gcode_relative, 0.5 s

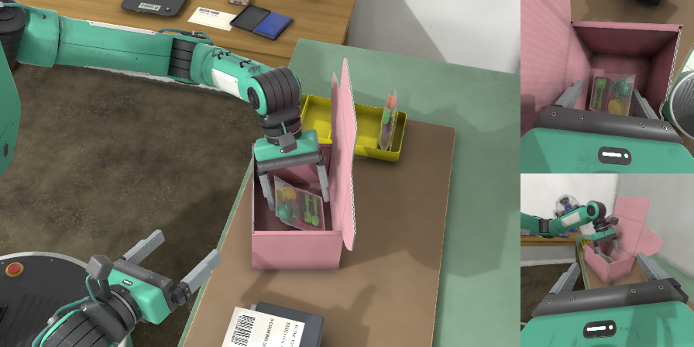R 547 -136 215, 44 90 -7, 86 -39 32, 110. L 691 98 94, 30 -36 -88, -95 -18 -25, 90. Base. Camera 765 -696 1022, -12 67 -74, 98 19 1

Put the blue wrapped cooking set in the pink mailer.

T1 G91 G1 X-0.1 Y-0.1 Z0.0
T2 G91 G1 X-17.6 Y15.9 Z85.3 A-0.6 B1.0 C-3.6 S87.4
